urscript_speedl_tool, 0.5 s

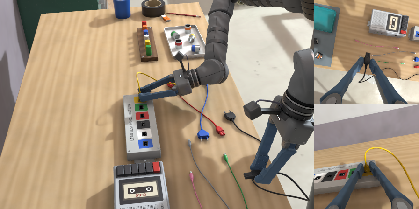R -77 830 1200, -96 26 -10, -10 0 99, 18. L 194 646 639, -29 96 -3, -10 0 99, 18. Camera 883, -2 59 81, 100 4 0

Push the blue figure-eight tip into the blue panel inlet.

speedl(in_tool([0.002, 0.002, -0.010, 0.01, 0.00, 0.00]), a=5) # right
rq_move(198) # right
speedl(in_tool([0.000, 0.000, 0.000, 0.00, 0.00, 0.00]), a=5) # left
rq_move(255) # left
